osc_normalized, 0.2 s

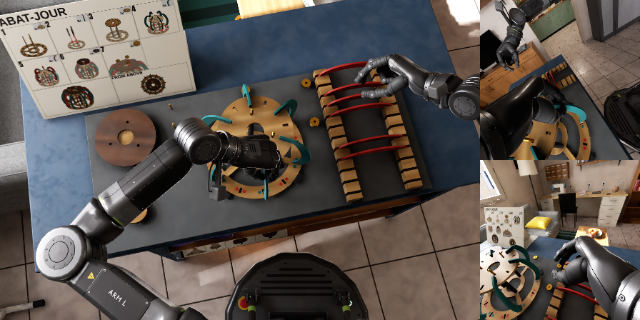R 563 -78 238, -10 69 -71, 96 24 10, 16, tips 15 31 125, 24 62 126, 6 62 125, -10 40 66, -21 39 59. L 373 141 185, -15 -16 -97, -19 97 -13, 0, tips 15 -38 124, 23 -53 126, 6 -54 125, -10 -42 56, -22 -42 51. Base. Camera 138 191 1165, 27 1 -96, 0 -100 -1

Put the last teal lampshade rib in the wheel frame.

[0.000, 0.000, 0.000, 0.000, 0.000, 0.000, 0.65, 0.000, 0.000, 0.000, 0.000, 0.000, 0.000, 0.000, 0.000, 0.000, 0.000, 0.000, 0.000, 0.000, 0.000, 0.000, -0.001, 0.000, -0.024, 0.000, 0.000, 0.000, 1.00, 0.000, 0.000, 0.000, 0.000, 0.000, 0.000, 0.000, 0.000, 0.000, 0.000, 0.000, 0.000, 0.000, 0.000, 0.000, 0.000, 0.000, 0.000]
